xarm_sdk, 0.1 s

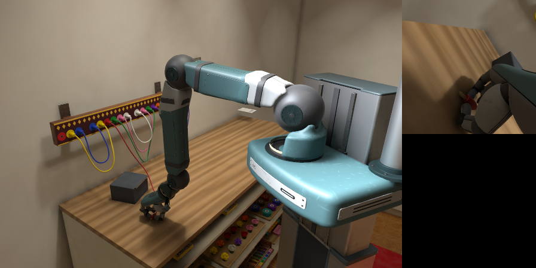R 338 -391 797, -8 -10 -99, 70 -72 1, 4, tips 18 33 106, 18 60 108, 7 43 68. Base. Camera 535 530 1506, -36 -86 -37, -92 39 0
arm.set_servo_cartesian([338.3, -391.3, 796.9, 179.2, 7.5, 43.9])
arm.set_gripper_position(34)
arm.move_thumb(18.2, 32.7, 106.0)
arm.move_index(18.1, 59.8, 107.7)
arm.move_middle(6.6, 43.4, 67.8)
base.move(0.0, 0.0, 0.0)

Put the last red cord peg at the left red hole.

arm.set_servo_cartesian([339.6, -390.1, 796.4, 179.2, -0.8, 32.4])
arm.set_gripper_position(16)
arm.move_thumb(18.3, 33.6, 105.4)
arm.move_index(18.1, 57.4, 106.9)
arm.move_middle(6.5, 43.4, 67.6)
